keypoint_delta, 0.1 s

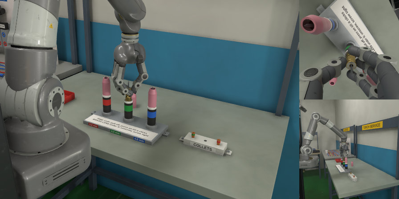R -60 419 1022, 0 100 -1, -93 0 -36, 16, tips 0 -16 176, 30 6 175, 0 23 179, -30 6 175. Camera 570, 1 41 91, 100 -3 0

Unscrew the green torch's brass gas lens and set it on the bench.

R500500499485500495513500506t500508497i500502501m500484495r500501500
